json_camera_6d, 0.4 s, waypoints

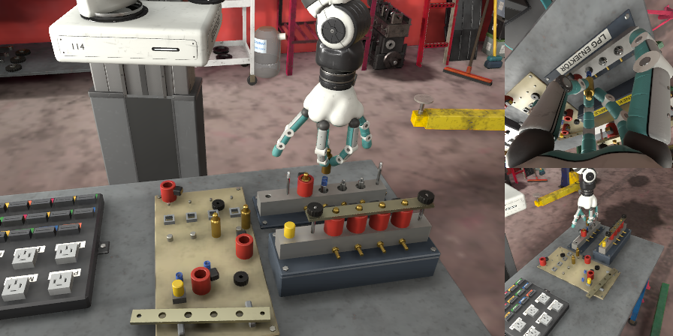R 143 -24 881, -1 82 58, 17 57 -81, 13, tips 0 -14 146, 89 -29 144, 9 12 146, -9 12 147, -91 -30 145. Camera 1477, 1 -82 -58
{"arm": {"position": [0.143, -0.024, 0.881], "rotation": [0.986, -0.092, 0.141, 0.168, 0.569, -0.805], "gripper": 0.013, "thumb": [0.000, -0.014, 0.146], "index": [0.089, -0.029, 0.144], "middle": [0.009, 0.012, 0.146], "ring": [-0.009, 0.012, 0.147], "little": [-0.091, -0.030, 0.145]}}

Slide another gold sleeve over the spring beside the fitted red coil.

{"arm": {"position": [0.143, -0.020, 0.884], "rotation": [0.984, -0.097, 0.149, 0.177, 0.569, -0.803], "gripper": 0.000, "thumb": [0.000, -0.005, 0.142], "index": [0.089, -0.029, 0.144], "middle": [0.005, 0.006, 0.143], "ring": [-0.004, 0.005, 0.143], "little": [-0.091, -0.029, 0.145]}}
